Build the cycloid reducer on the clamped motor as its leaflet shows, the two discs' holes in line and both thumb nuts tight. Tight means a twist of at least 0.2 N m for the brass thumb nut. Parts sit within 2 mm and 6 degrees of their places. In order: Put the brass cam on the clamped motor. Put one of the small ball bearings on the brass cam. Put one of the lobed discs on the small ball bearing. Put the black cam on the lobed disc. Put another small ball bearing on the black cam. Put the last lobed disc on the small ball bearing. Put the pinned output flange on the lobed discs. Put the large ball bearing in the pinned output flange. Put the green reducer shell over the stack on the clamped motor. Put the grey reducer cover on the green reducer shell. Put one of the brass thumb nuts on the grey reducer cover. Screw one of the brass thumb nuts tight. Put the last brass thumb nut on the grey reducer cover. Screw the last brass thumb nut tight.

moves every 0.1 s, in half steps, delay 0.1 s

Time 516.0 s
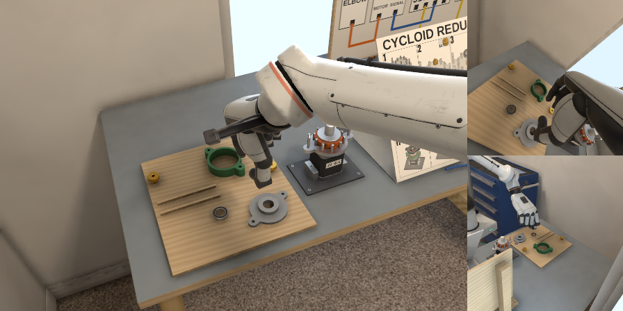C542 R495634385501600501464499593026t523533655i524600656m509562605r486557594l470556585e578549278

R445558470
R459558478
R477552488
R488544493
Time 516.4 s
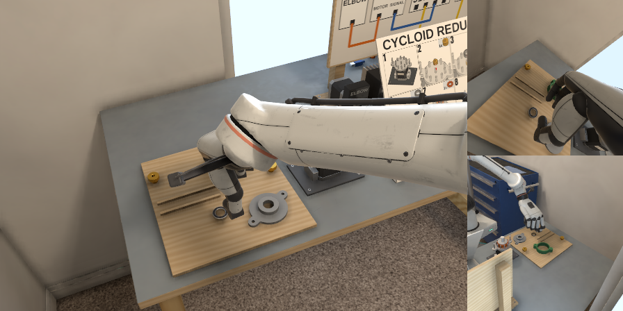C542 R484647379501600501463500593026t523533655i524600656m509562605r486557594l470556585e573548283

R497532497
R501518498499500502500
R502508501
hold
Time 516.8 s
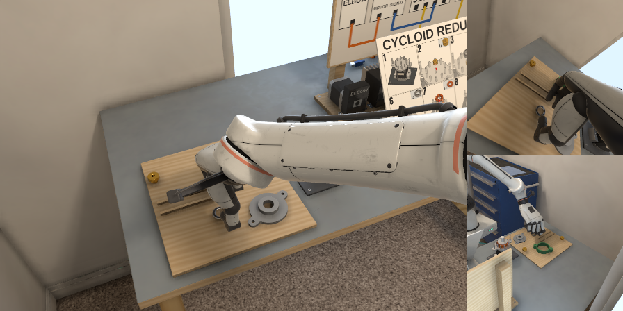C542 R483653378500600500463500593026t523533655i524600656m509562605r486557594l470556585e571549286

hold
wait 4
R502504501t501507500i500495500
R502510501
R502516501i501495500
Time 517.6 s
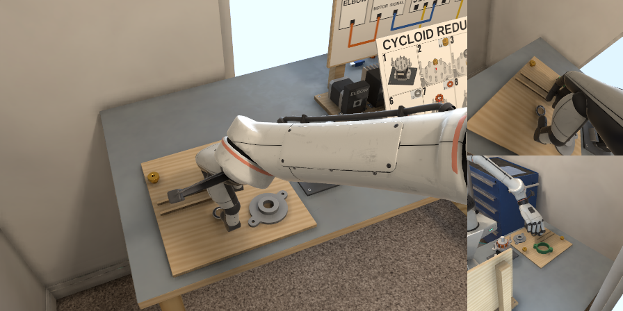C542 R483653379500600500463500593024t524535655i524599656m509562605r486557594l470556585e571549286

R503516499i500496500
R503514499t499498499i500498499
R502510501t500506497i501491496m500500497r500501497l501500497
Rt500499500i500499500m500500501r499500500l501500500
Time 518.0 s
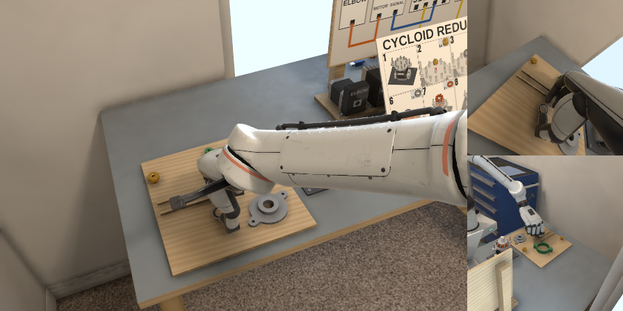C542 R483657379500600500464500593016t524540655i524593656m509562605r486557594l470556585e570549287

Rt501506499i501494499m500500499r500500498l500500499
Rt500498502i499504502m500500502r500500502l500500502
Rt500499501r500500501l500500501
Rt500498501
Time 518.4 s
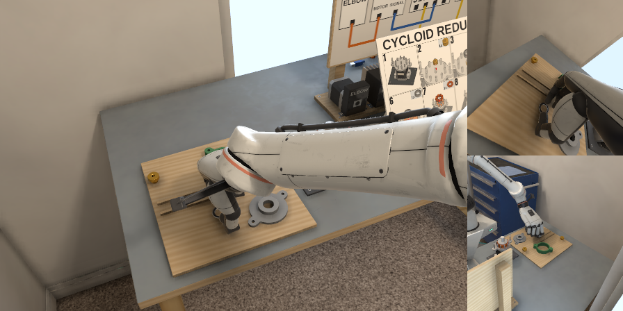C542 R483658379500600500464500593012t524542654i525590656m509562605r486557593l470555584e569549287

hold
Rt500504500i500497500
Rt500506500i501495500
Rt500506500
Rt500499500i500499500
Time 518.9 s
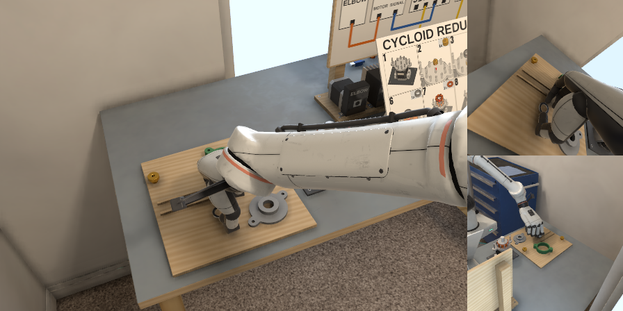C542 R483658379500600500464500593011t524544655i525590657m509562605r486557594l470555585e569549287

Rt500501498i500497498m500500499r500500499l501500499
Rt500502498m500500496r500500496l501501497
Rt501503499i501496499m500499495l501500496
R503500499m500500495r500500496l500500496
Rt501504499m500500496r500500496l500500497
Rt500505498i500496498m500500496r500500496l500501497
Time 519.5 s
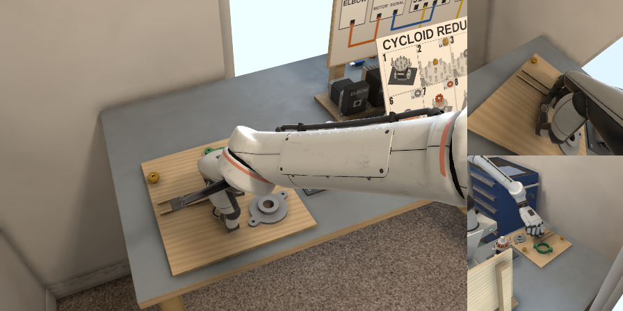C542 R483657379500600500464500593010t524544655i525589656m509561600r486557590l470556581e569549287

Ri500495498m500500496r500501496l501501497
Rt501506498m500500496r500501496l501501497
R503492499i501494498m500500496l500501497
R503480499t501507498m500501496r499501497l500501497
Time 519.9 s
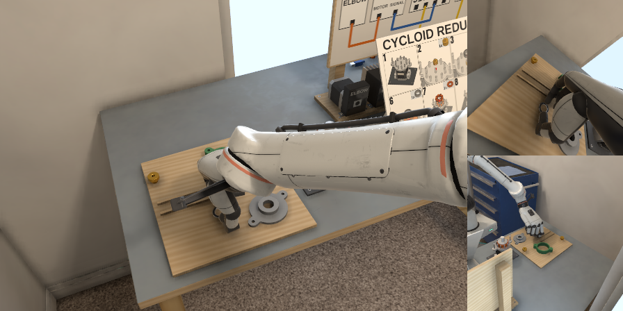C542 R483657379500600500464500593010t524544655i525589656m509562594r486558584l470557576e570549287

R504462502
R507448503i501493497m500501497r500502498l500501498
R517432507
R525422513t500507497m500501498r500502498l500501499
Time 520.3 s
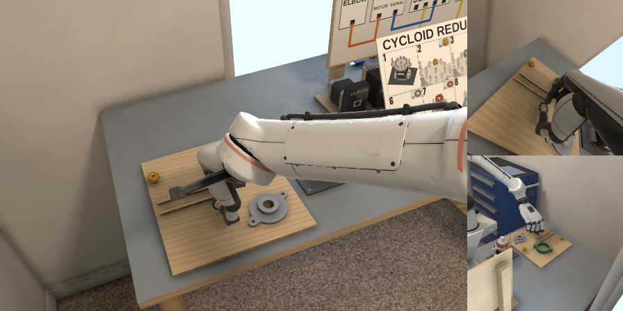C542 R484651379500600500464500593010t525544655i525589657m509563591r486559582l469558574e572548285

R539416521
R554418527
R566424535
R575434539
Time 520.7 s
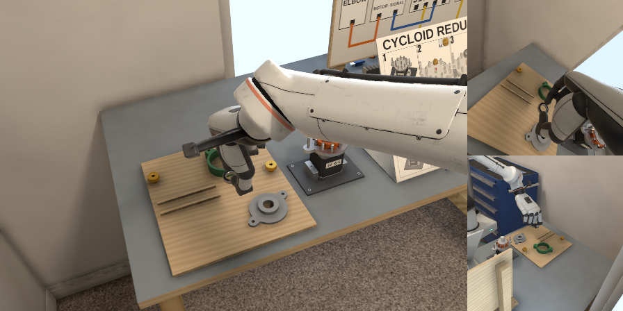C542 R491633383500600501463499593011t524544655i525589657m509564589r486560580l469559573e578549279

R582448542
R586458543499502497500
R591468547
R592476548
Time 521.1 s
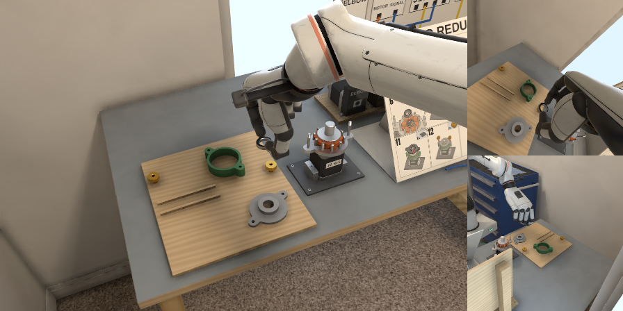C542 R508621392499600500463500593011t524544655i525589657m509564589r486560580l469559573e579549275

R589488547
R587496546
R577506539
R563514531
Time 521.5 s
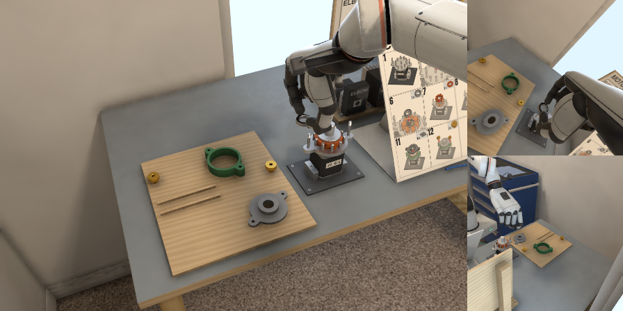C542 R527618402499600499463500593011t524544655i525589657m509564589r486560580l469559573e576549275

R546518524
R536520518
R520520509
R507516503
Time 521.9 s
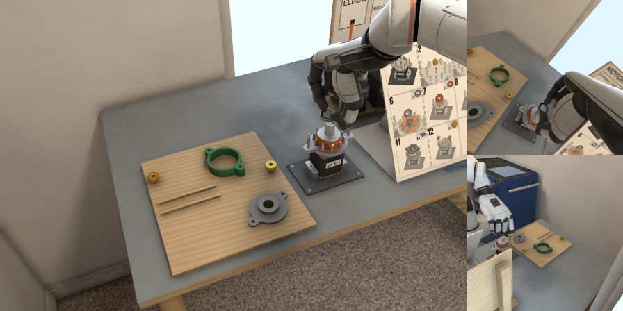C542 R538622408499600499464500593011t524544655i525589657m509564589r486560580l469559573e575549278

R503508499t501506497i501494498r499501499
Rt501504498i501496499
Rt501503498i501497499m500500502r500500501l501499501
Rm500500503r500499502l501499502
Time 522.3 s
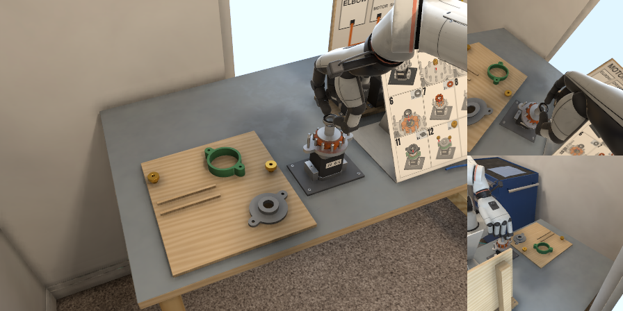C542 R539624409500600500464500593011t524544655i525589657m509564589r485561580l469559572e575549278

Rm500499504r500499502
Rt500503499r500500502l501499502
hold
hold
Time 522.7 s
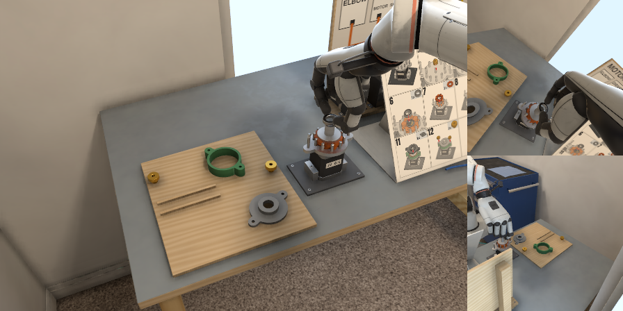C542 R539624409500600500464500593010t525544654i525589657m509563593r486560583l469558575e575549278

R501500498503500503500
R502502496505500509500
R502506496505500509500
R501510498
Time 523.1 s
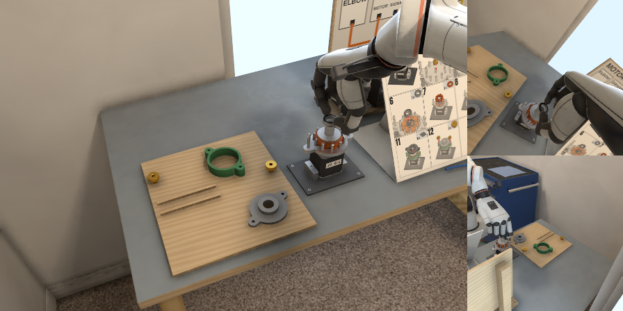C542 R539624408496600502464497593010t525544654i525589657m509563593r486560583l470558575e575549277

R501508498
R501504498
hold
R500500500
hold
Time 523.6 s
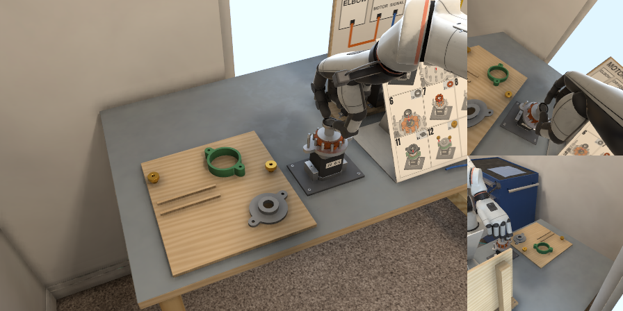C542 R539626408495600503464496593010t525544654i525589657m509563593r486560583l470558575e575549276

hold
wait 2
R501504498
R501512498
R500518500
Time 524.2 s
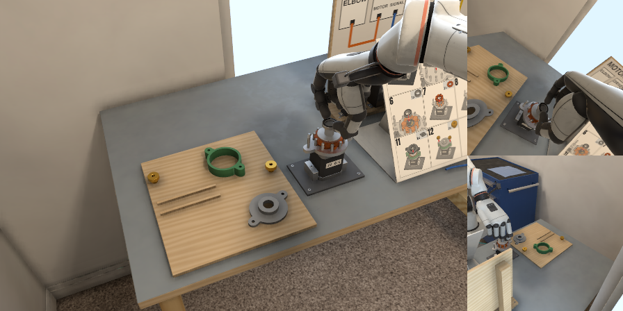C542 R539627408495600503464496593010t525544654i525589657m509563593r486560583l470558575e575549276

R500520500
R501518498502500501500
R501512498
hold
